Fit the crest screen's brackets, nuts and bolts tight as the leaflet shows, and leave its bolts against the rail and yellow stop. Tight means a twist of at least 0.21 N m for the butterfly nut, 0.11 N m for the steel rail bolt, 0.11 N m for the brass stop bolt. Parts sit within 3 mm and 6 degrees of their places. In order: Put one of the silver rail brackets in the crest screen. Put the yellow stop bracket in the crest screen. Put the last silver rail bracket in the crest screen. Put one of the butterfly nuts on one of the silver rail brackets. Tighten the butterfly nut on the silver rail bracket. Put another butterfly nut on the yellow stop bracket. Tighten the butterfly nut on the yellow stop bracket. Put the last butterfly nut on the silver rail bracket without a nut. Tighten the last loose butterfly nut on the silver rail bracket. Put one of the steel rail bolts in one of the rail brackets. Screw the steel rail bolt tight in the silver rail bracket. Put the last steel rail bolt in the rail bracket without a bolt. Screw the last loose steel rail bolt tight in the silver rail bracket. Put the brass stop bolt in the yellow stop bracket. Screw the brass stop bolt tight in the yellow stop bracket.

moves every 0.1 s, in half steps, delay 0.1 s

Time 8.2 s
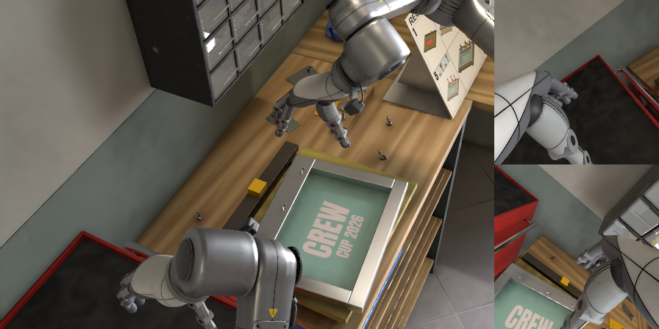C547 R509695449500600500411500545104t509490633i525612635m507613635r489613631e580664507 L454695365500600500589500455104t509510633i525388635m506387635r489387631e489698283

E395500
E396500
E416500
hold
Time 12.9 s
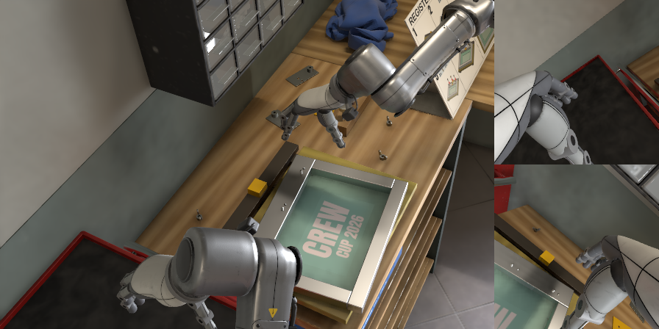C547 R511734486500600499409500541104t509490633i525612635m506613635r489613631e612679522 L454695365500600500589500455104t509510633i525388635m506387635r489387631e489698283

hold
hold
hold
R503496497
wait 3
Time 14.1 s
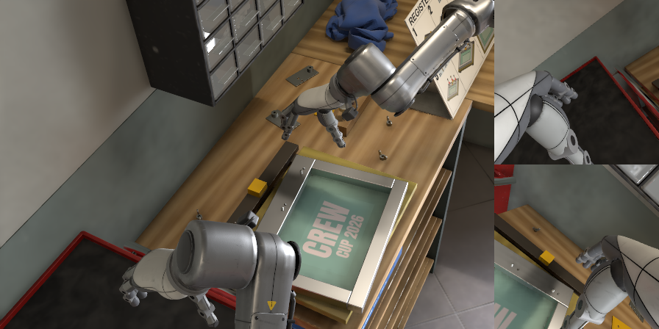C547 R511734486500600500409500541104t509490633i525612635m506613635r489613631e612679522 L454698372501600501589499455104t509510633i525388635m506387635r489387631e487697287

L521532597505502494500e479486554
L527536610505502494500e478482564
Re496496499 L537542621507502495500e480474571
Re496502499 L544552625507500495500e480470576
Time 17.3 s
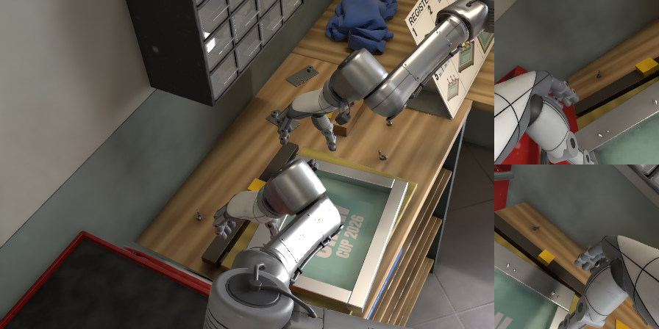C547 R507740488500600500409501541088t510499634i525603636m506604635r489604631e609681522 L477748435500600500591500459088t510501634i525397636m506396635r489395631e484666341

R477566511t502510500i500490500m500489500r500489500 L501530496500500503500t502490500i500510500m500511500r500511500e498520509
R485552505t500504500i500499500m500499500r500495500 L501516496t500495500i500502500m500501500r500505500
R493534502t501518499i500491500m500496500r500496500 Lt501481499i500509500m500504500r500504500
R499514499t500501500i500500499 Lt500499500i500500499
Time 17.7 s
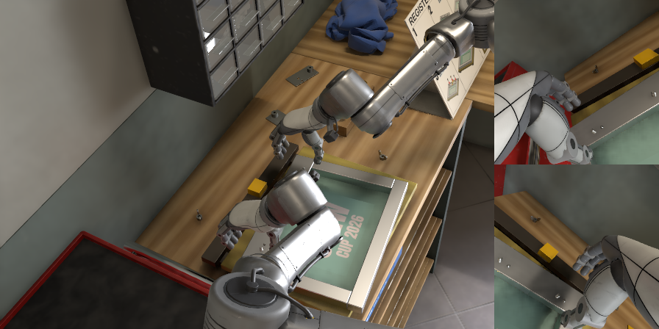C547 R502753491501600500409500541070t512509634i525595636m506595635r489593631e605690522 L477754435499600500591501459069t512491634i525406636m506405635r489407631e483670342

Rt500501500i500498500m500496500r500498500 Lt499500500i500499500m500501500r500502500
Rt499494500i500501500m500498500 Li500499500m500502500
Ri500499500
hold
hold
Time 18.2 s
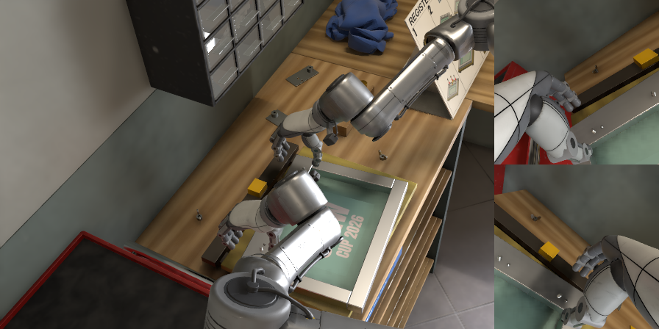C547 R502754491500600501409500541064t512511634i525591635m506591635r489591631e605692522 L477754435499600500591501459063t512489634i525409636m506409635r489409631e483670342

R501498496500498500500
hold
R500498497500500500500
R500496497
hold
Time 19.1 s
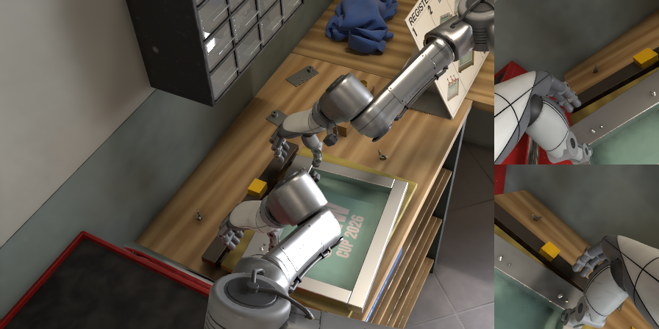C547 R502755491500600500409500541064t512511634i525591635m506591635r489591631e605692522 L477755435499600500591500459063t512489634i525409636m506409635r489409631e483671343

R500532497 L499532499
R500534497499502501500 L500532497
R501528499e494518497 L501528499
R501520499500500500500e496506499 L503520497
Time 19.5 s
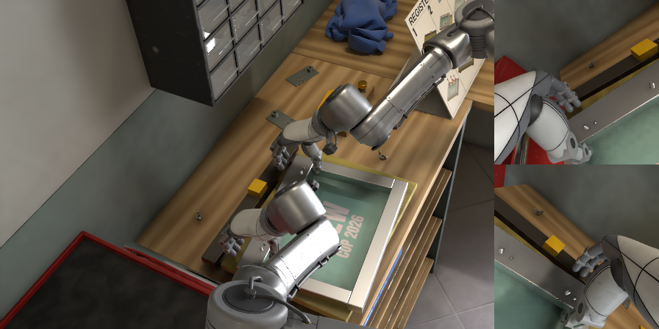C547 R502762491500600500409500541064t512511634i525591635m506591635r489591631e604696521 L477762435500600500591500459063t512489634i525409636m506409635r489409631e482676343

R501512499e496504499 L501514496
Re494510497
R503500497
L501498499
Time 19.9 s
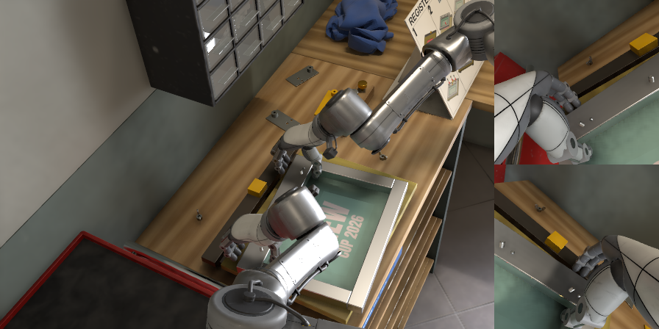C547 R502765491500600500409500541064t512511634i525591635m506591635r489591631e604698521 L477764435500600500591500459063t512489634i525409636m506409635r489409631e482679343

R500498497
Rt500502500i500498500m500498500r500498500 Lt500499500i500501500m500502500r500502500
Rt501505500i500495500m500495500r500495500 Lt501495500i500504500m500505500r500505500
Rt501508500i500492500m500492500r500492500 Lt501492500i500508500m500508500r500508500
Rt502510500i500490500m500490500r500490500 Lt502490500i500510500m500510500r500510500
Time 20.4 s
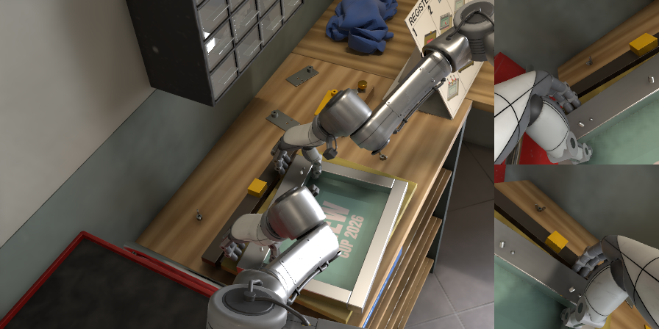C547 R502765491500600500409500541060t512513634i525589635m506589635r489589631e604698521 L477765435500600500591500459061t512487634i525410636m506411635r489411631e482679344

Rt500504500i500498500m500499500r500494500 Lt501496500i500505500m500505500r500505500
Rt501517497i499491499m500496499r500495500 Lt501497500m501500500r500505500
Rt503532491i499483496m500492497r500496499 L501498499t500493499i500505499m500502499r500501500
R503498500t504542485i498477494m500488496r500493499 L500498500500502500500t502475494i499514497m500507498r500503499
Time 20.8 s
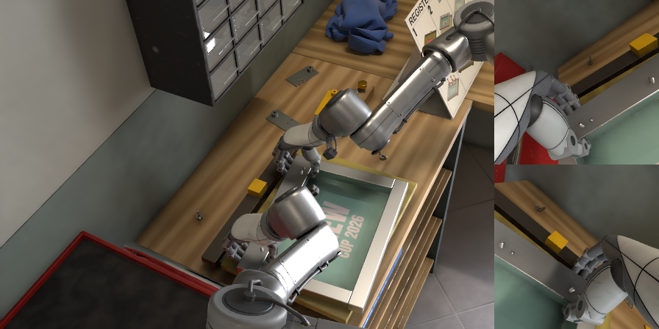C547 R502765491500600500409500541047t513520634i525582635m506583635r489581631e604698521 L477765435500600500591500459047t513481634i525418636m506418636r489418631e482679344

R501498501500502500500t504540486m500489497 L499498504t504461487i498523494m499512496r500506499
R502496507500506500500t504542485i498475493m500486497 L493498510500504500500t504458485i498524493m500513496
R502496510500506500500t504541485 L491498516500506500500t504458485i498526493m500514497
R502498513500508500500t504539487i499477494m500487497 L490498520500508500500t504458485r500507499
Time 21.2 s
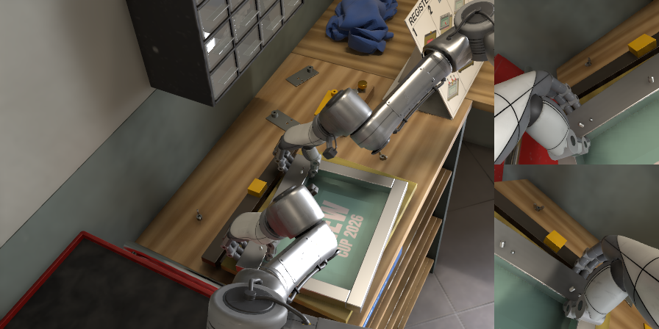C547 R502765492500600500410500543043t514522634i524581635m507581635r489581631e605698521 L476765437500600500590500457043t514478634i525420635m507419635r489419631e482679345

R504498514500508500500t503534489i499480495m499489497 L488498522501508499500t504461486i498524494m499513497r500506499e504502517
R502498513501508501500t502529492i499483497m499491498r500494499 L488498522503506500500t503466489i499520495m499511497r500505499e504498514
R502498510501508501500t501524494i499486497m499493498r500495499 L490498518501506501500t502473493i499515497m500508498r500504499e504502514
R502498507t501522495i499488498m500494499 L494498513500506500500t501478495i499512498m500506499r500503499
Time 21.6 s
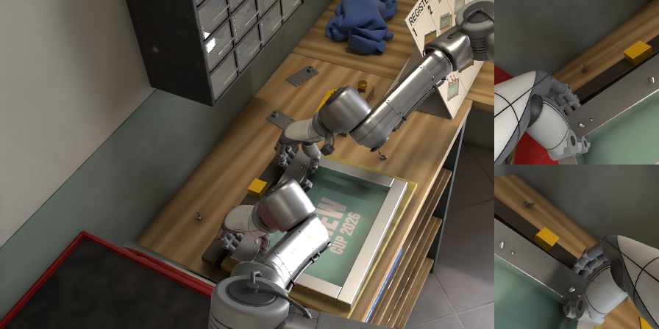C547 R502765495500600500412500548043t514521634i525580635m506581635r489581631e605698521 L473765442500600500588500452043t514479634i525420635m506420635r489419631e483678348

R502498504500502500500t501519496i499489498r500496499 L496498507t501481496i499510498m500505499
Rt501519496i499490498m500495499 Lt500483497i500509499r500502500
Rt501524495i499487498m500493499 Lt500484497m500505499
Rt502529493i499484497m500492498r500495499 Lt501477495i499512498m500506499
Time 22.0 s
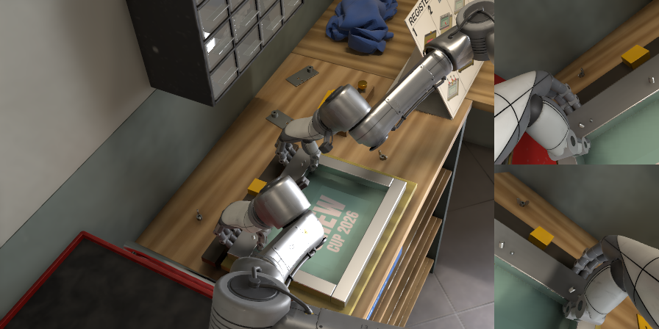C547 R503765497500600500413500550044t514521634i525580636m507581635r489581631e605698522 L472765444501600500587500450044t514480634i525420636m507419635r489419631e483679348

Rt503534490i499481495m500490497 Lt502472493i499515497m500508498r500504499
Rt502526494i499486497m500493498r500496499 Lt501478495i499512497m500506498r500503499
Rt500509499i499495500m500498500r500499500 Lt500493499i500504499m500502499r500501500
Rt500499500i500501500m500501500r500501500 Lt500501500i500499500m500499500r500499500
Ri500501500 Lt500501500
Rt500499500i500501500m500501500r500501500 Lt500501500i500499500m500499500r500499500
R503492497i500501500m500501500r500501500 L501492499t500501500i500499500m500499500r500498500
R503484497t500497500i500503500m500503500r500503500 L501484499t500503500i500497500m500497500r500496500
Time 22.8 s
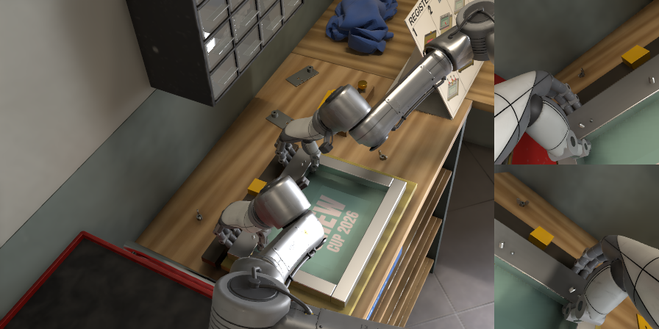C547 R503765496500600500413500550048t513519634i525582636m507583635r489583631e605698522 L472765444501600500587499450048t513482634i525418635m507418635r489418631e483679348

R501472499t499494500i500507500m500507500r500506500 L501472496t499506500i500493500m500494500r500493500
R500464497t499493500i500507500m500507500r500507500 L501464496t499506500i500493500m500493500r500493500
R500460497m500504500e490474499 L500462497
R500460497t500498500i500501500 L501464499t500501500
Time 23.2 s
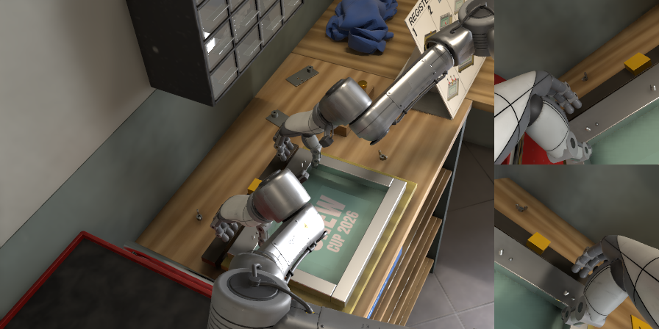C547 R503758496500600500413500550062t512512634i525590636m507590636r489590631e606694522 L472758444501600500587500450061t512488634i525411635m507411635r489410631e483674347

R501468499 L501472499
R501480499 L501480499
L500488497
hold
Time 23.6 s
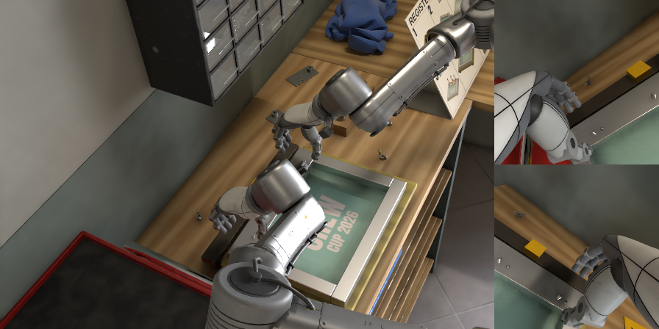C547 R503753497500600500413500550062t512512634i525590636m507590635r489590631e606691522 L472753444501600500587500450062t512488634i525411635m507410635r489410631e484671347

hold
R501496496
hold
Rt500498500i500503500m500501500r500499500
Rt499491501i500511501m500507500r499483495
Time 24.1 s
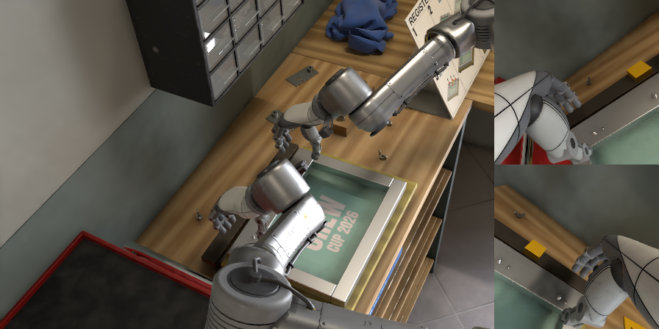C547 R503753496500600500413500550062t512512634i525590636m507590635r489590631e606691522 L472753444501600500587499450062t512488634i525411635m507410635r489410631e484671347

Rt497484501i500515501m500515501r499459475
Rt497482499i501518499m500520500r500457454
Rt498487498i501512498m500516499r503472451
hold
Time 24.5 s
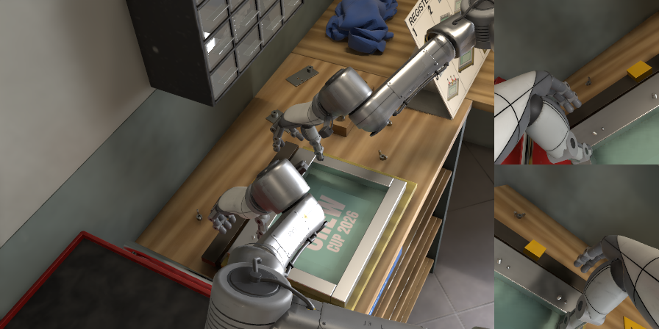C547 R503753496500600500413500550098t509494634i525609636m507607636r489546596e606691522 L472753444501600500587499450062t512488634i525411635m507410635r489410631e484671347

hold
Rm500501500r500500494
R500498500t500503500i500499500m500498500r500501495 L503496497t500498500i500502500m500502500r500502500
R494490516500494500500t501507500i500495500m500494500 L512496495501504501500t501495500i500505500m500505500r500505500
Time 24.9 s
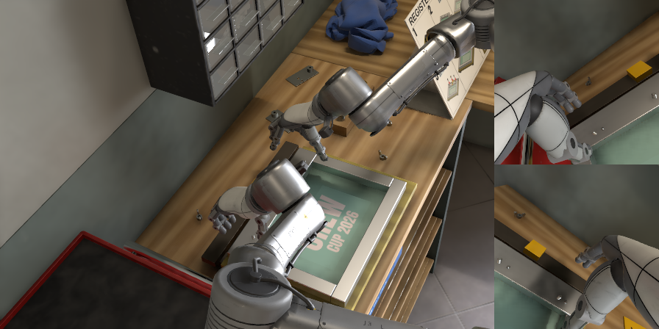C547 R503753496500600500413500550104t509490633i526612635m507613635r489542574e606691522 L472753444501600500587499450062t512488634i525411635m507410635r489410631e484671347

R486482536500486500500t502510500i500492500m500491500r500501499 L522496493501510501500t501495500
R482476562500482500500t502510500i500493499m500489500 L539496489500516500500t501495500i500505500m500505500r500505500
R483474584499482501500t502510500m500489500 L556494486500518500500t501496500i500505500m500505500r500505500e501488490
R489482600t502510500i500495499m500489500 L566494486500520500500t501496500i500505500m500505500r500505500
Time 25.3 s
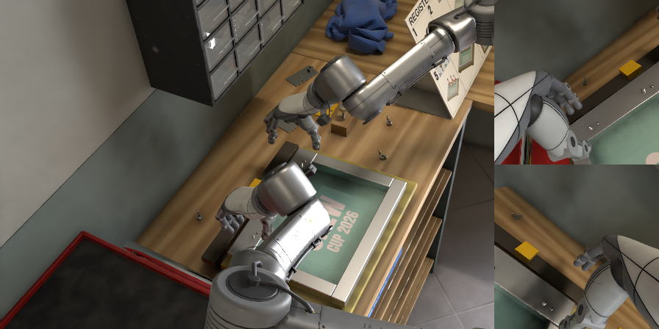C547 R499750507500600499409501540084t511502633i526601636m507602635r489543572e609687523 L479753442500600500582500443050t513483634i525416635m507416635r489415631e484670344

R496492606t502511501i500493500m500489501e507492501 L569496486500522500500t501496500i500505500m500505500r500505500
R499506606501508501500t502511501i500490500m500489500e500500500 L570498485500520500500t501496500i500505500m500505500r500505500
R499522603501518501500t502511501i500489500m500489500e489510498 L570500485499518499500t501496500i500505500m500505500r500505500
R494538597501524501500t502509500i500489500m500489500e474526496 L571502486499518499500t501496500i500505500m500505500r500505500
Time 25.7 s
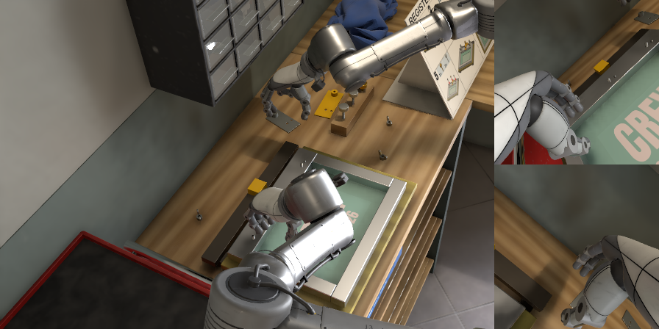C547 R498749527500600499408500540063t512513634i526594635m507590636r489543572e610686523 L491752440499600501574501433040t514478634i525422636m507422635r489421631e483669343

R487548593503528500500t501508500i500489500m500489500 L570500488500518497500t501496500i500505500m500505500r500505500
R479558583503530500500t501509500i500489500m500490500 L569500486501518499500t501496500i500505500m500505500r500505500
R474560571503528500500t501508500i500489500m500495500 L569502486500518500500t501496500i500505500m500505500r500505500
R475550552506524500500t501503500i500495500m500496500 L570504488499520499500t501496500i500505500m500505500r500505500e502502515
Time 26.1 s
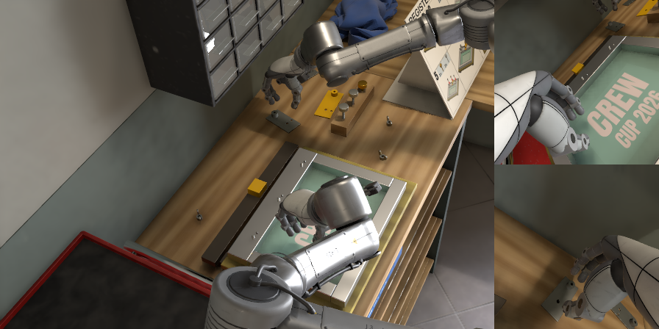C547 R494761549500600498419501558035t514525634i526578635m507575635r489543572e601695520 L508753438499600501563501422028t515473634i525429636m507429635r489428631e484670344

R481536534506516500500t500499500m500499500 L570504488499520499500t501496500i500506500m500505500r500505500e502500515
R489518515503508500500t500507498i500497499m500495498r500500499 L571504486500520500500t501496500i500506500m500505500r500505500e501506514
R497506503501504501500t500501500i500498500m500499500 L571504486500522500500t501496500i500506500m500505500r500505500e502510518
R500498497t500505499i500497500m500498500 L566506486500522500500t501496500m500505500r500505500e502512518
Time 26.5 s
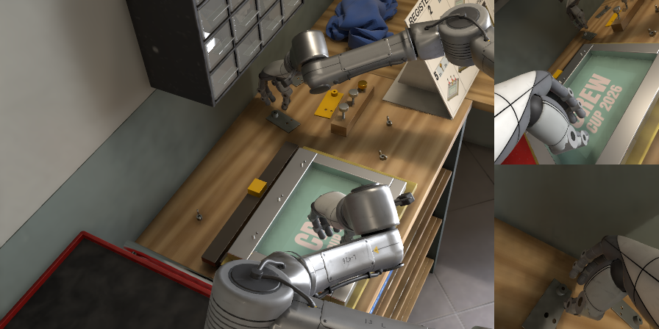C547 R491768556501600499425501566026t515530634i526573635m507571634r489544571e595699518 L523754435499600500550501414017t515468634i525436636m507435635r489434631e484671348

Rt501511497i499494499m500495499r500500497 L556510488499522499500t501496500e501514514
Rt500499500i500499500m500501500r500500501 L539516492500516497500t501496500e499518507
Ri500501500r500500501 L522516493501510499500t501496500
L511518494t501496500
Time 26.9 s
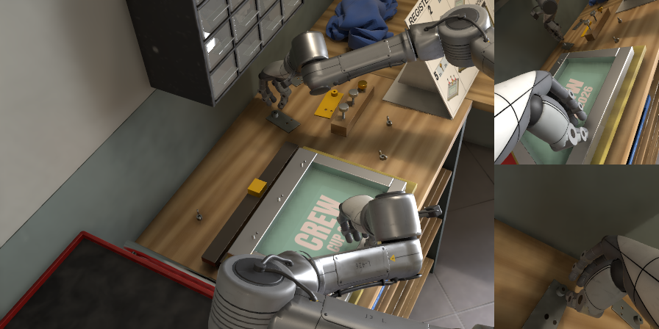C547 R490768556500600500425500566018t516535633i525569635m507569634r489543570e595699518 L534757434500600500538500408009t516464634i525439636m507439635r489438631e485674351

L505518497t500497499i500503499m500501499
L501516499t501490497i499507498m500504499
L500516497t500499500i499500500m499500500
L500514497t500496499i499502499m500501500
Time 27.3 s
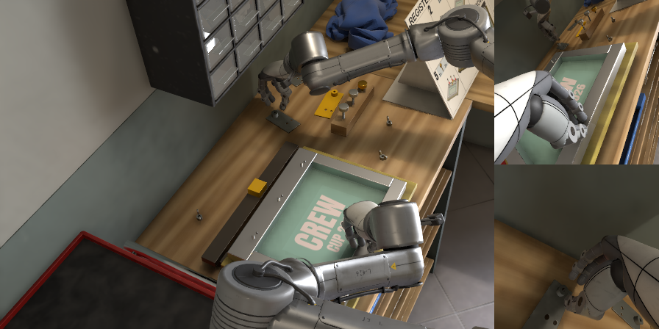C547 R490768556500600500425500566026t515530634i525572635m507572635r489544571e595699518 L535761434500600500537501407000t517457633i525443634m507441635r489439631e484678351

L500514497t499503502i501495501m500497501
L500518497t499504502i501495502
L500520497t499502501i501498501m500499501
Lt500496499i500502500m500501500
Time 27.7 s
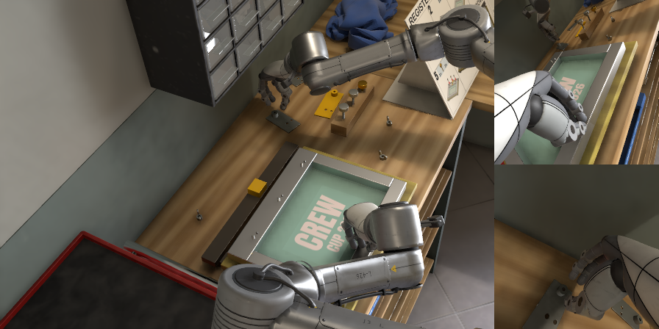C547 R491768556500600500425500566026t515530634i525572635m507572635r489544571e595699518 L535761434499600501537501407000t518456633i524442634m506441634r489439631e484679352

Lt500494498i500503499
Lt500495498i500502499
Lt500497499i499500500
Lt500499500i500499500m500499500
Lt500498499
R500498500 Lt500496499i500501500m500499500
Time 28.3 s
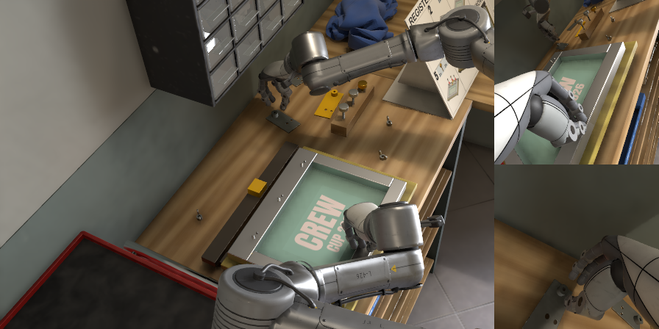C547 R491768556500600500425500566026t515530634i525572635m507572635r489544571e595700518 L535761434500600501537501407000t518456633i524444634m506442634r489439631e484679352

Lt500494498i500502499m500501500
Lt501488496i499505498m500502499
Lt501488496
Lt501489496
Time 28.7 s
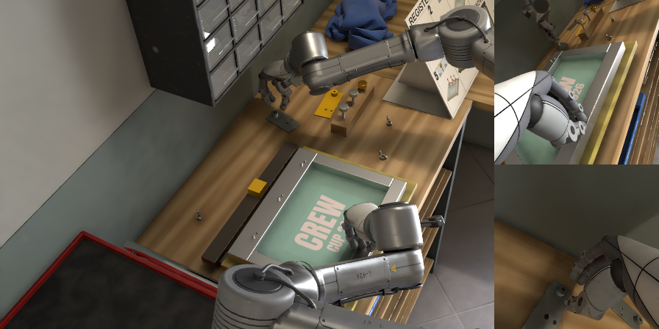C547 R491768556500600500425500566026t515530634i525572635m507572635r489544571e595700518 L535761434500600501537501407000t518455632i524444633m506443633r489439631e484679352

Lt500490496
R499502499 Lt500490497
R496506499 Lt500489496
R494512497 Lt501489496
R491520495 Lt500489496
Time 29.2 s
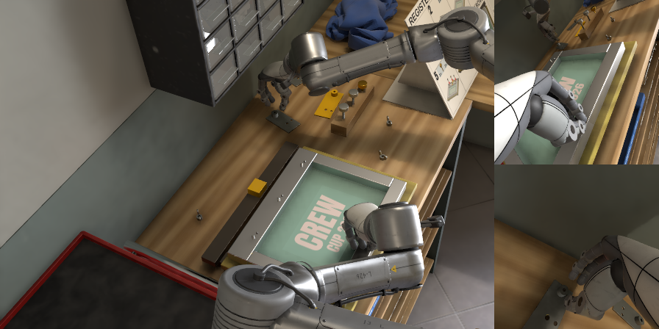C547 R490769556500600500425500566026t515530634i525572635m507572635r489544571e594701518 L535761434500600501537501407000t518454632i524444633m506444633r489439631e484679351

R493524496 Lt500490497
R496524499503498500500 Lt500491497i499504499
R499520499 Lt500491497
R499514499500500500500 Lt500492497
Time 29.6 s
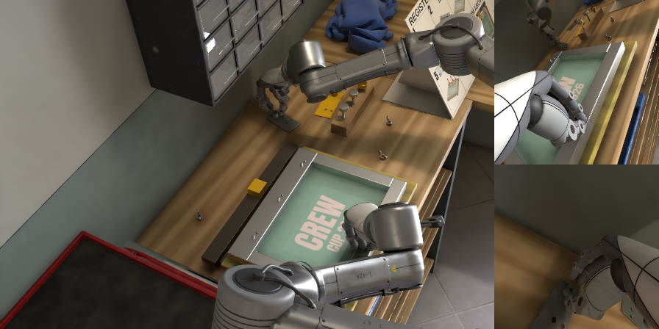C547 R489775556500600501425500566026t515530634i525572635m507572635r489544571e592704517 L535761434500600501537501407000t518454632i524444634m506444633r489439631e484679351

R499508499 Lt500493498i500503500m500499501
Lt500494498i500502499
R501502499 Lt500495499i500501500
Lt500497499i500499500m500499500
Lt499498500
R501500499t500502500i500498500m500497500 Lt499499500m500498501
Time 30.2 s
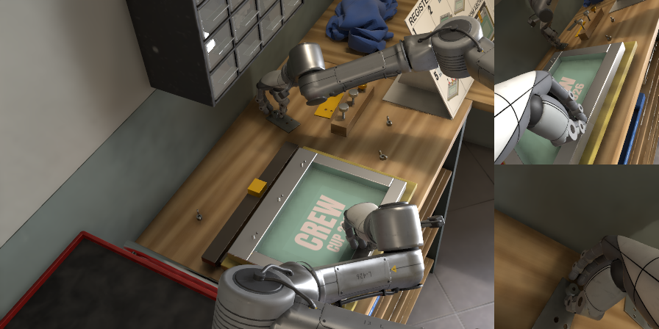C547 R488775556500600500425500566026t515530634i525572635m507572635r489544571e592704516 L535761434500600501537501407000t518454632i524444634m506442634r489439631e484679351

Rt501504500i500496500m500496500 Lt500498500m500499501
Rm500496500 Lt500496499i500501500
R500498500t501504500i500496500m500496500 Lt500496499
Ri500496500m500496500 Lt500497499
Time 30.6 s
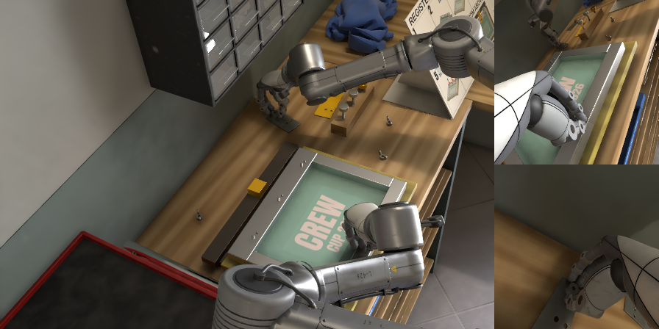C547 R489775556500600500425500566019t516533634i525568635m507568635r489544571e592704516 L535761434500600501537501407000t518454632i524444634m506442634r489439631e484679352

Rt500503500i500496500m500496500 Lt500497499
Rt500498500i500496500m500495500 Lt500498499i500500501
Rt500499500i500498500m500499500 Lt500498499
R500498497t501509497i499496498m500497498r500500499 Lt500497499
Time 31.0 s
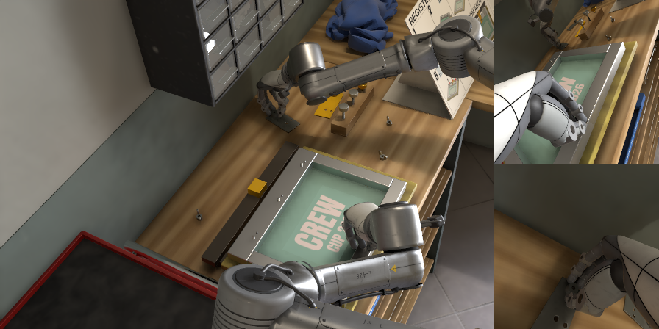C547 R489775556500600500425500566014t516533634i526563635m507562635r489544571e592704516 L535761434500600501537501407000t518455632i524445634m506443634r489439631e484679352

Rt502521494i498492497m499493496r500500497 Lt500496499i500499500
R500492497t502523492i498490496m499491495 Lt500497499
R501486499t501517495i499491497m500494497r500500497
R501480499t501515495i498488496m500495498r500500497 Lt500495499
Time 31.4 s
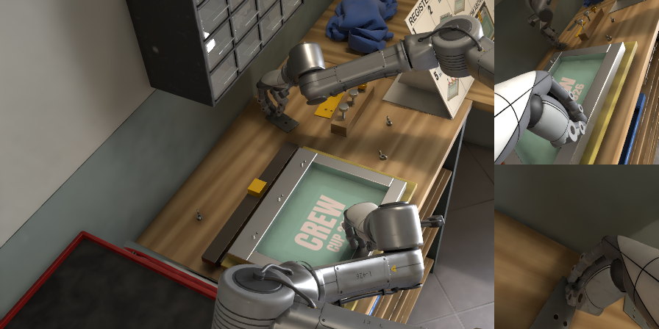C547 R489774556500600500425500566007t517538633i526564635m506559633r489544568e592704517 L535761434500600501537501407000t518455632i524445633m506442634r489439631e484679352

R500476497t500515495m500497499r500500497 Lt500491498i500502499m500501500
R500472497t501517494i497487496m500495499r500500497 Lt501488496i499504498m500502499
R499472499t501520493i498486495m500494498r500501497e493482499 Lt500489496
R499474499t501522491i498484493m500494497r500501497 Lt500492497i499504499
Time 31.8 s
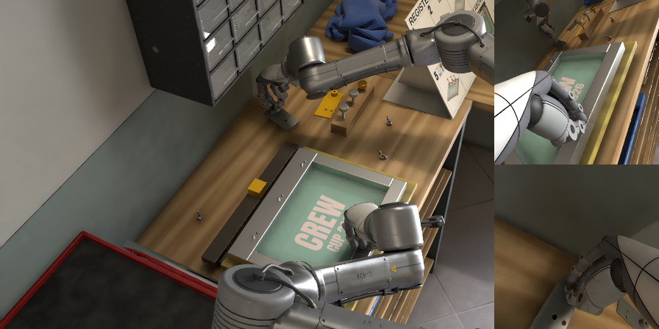C547 R489770556500600500425500566000t518545631i524560634m506556632r489544565e593702517 L535761434500600501537501407000t518454632i524444633m506443633r489439631e484679352

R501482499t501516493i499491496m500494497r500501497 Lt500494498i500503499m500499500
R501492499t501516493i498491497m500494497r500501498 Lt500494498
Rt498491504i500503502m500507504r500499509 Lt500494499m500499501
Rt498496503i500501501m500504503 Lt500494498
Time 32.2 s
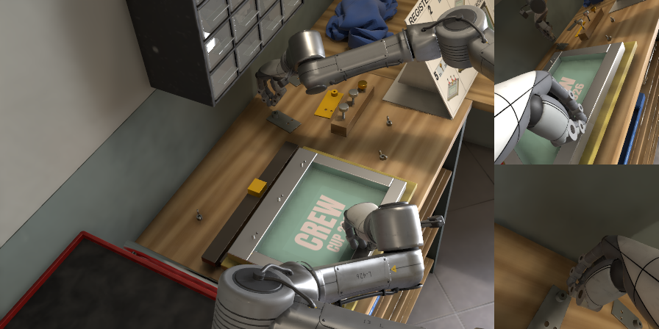C547 R489767556500600500425500566000t519549630i525558634m507554631r489545562e593699517 L535761434500600501537501407000t518454632i524444633m506443633r489439631e484679352

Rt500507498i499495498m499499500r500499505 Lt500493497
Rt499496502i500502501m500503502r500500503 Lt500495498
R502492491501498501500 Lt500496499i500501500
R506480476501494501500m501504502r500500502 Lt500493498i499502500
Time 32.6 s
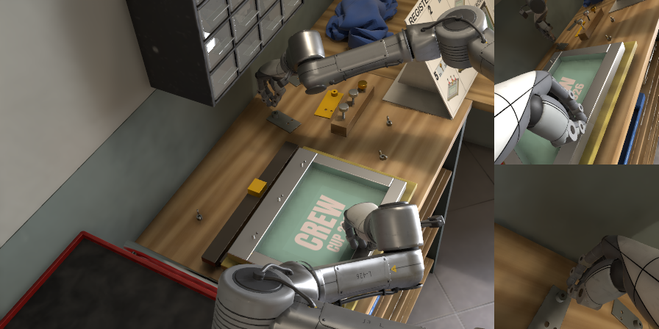C547 R489766556500600501424499566000t517543634i525560635m506559635r489543571e594699518 L535761434500600501537501407000t518454632i524444633m506443634r489439631e484679352

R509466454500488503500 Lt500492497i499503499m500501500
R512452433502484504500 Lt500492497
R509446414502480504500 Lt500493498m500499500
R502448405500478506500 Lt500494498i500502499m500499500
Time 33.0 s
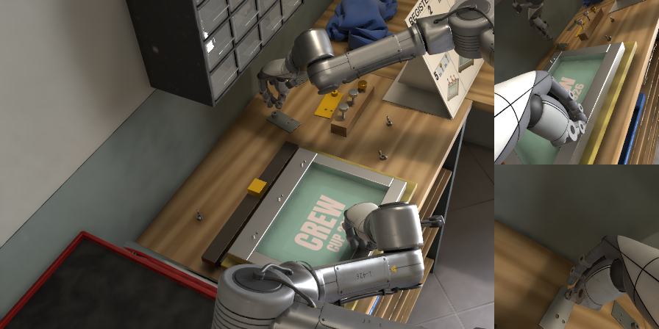C547 R490758545497600502419496558004t517541634i525561636m507560636r489543572e600695520 L535761434500600501536501407000t518454632i524444633m506444633r489439631e484679352

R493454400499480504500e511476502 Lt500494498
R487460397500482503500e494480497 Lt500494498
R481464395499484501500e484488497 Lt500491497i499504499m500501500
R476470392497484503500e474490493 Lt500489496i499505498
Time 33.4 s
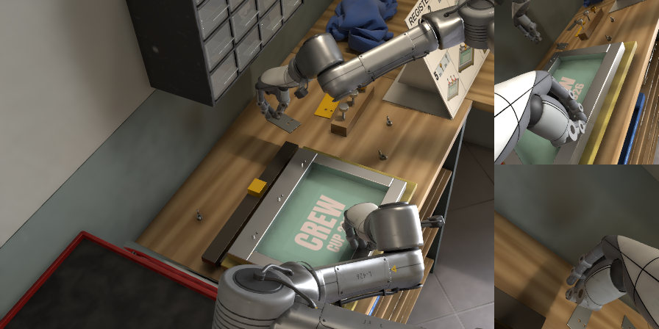C547 R489749524493600503412493546004t517541634i525561636m507560636r489543572e603690521 L535761434500600501537501407000t518454632i524444633m506443633r489439631e484679352

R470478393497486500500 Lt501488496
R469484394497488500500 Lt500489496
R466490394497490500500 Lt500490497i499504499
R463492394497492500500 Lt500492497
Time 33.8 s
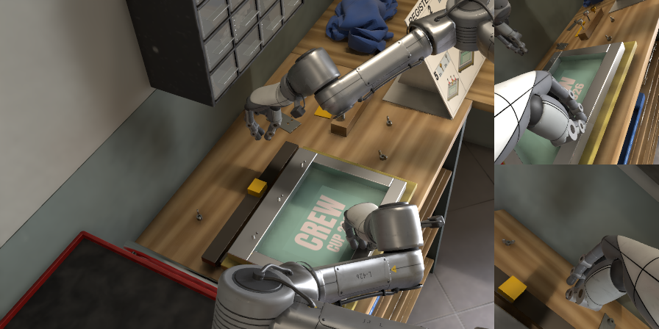C547 R483744501492600501408492538004t517541634i525561636m507560636r489543572e597689519 L535761434500600501537501407000t518453632i524444633m506444633r489439631e484679352

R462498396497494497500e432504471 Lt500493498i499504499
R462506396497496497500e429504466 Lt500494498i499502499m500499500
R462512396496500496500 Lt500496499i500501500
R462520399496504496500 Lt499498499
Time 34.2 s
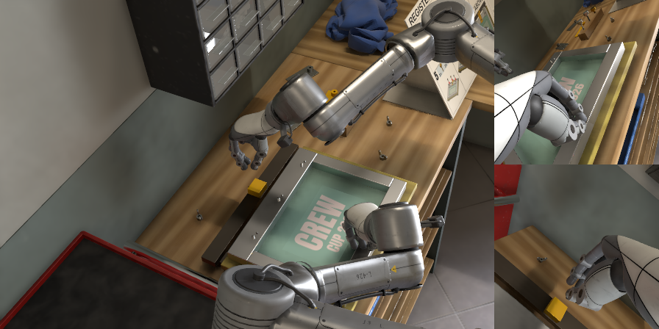C547 R473745475494600498406495535004t517541634i525561636m507560636r489543572e579692511 L535761434500600501536501407000t518454632i524444633m506443633r489439631e484679352

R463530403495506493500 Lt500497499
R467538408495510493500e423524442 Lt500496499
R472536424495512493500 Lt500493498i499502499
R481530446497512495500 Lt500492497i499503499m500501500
